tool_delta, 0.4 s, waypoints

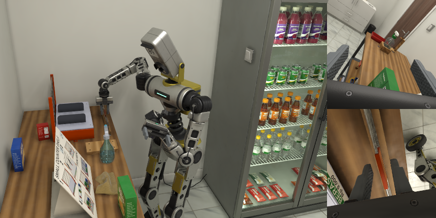R -363 931 1956, 0 100 0, 96 0 29, 30. L 5 716 1235, 16 6 -99, -90 -39 -17, 104. Base. Camera 1849, 2 41 91, 100 -4 0

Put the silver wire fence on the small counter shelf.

R500500514501500500500 L500500500 B500500500
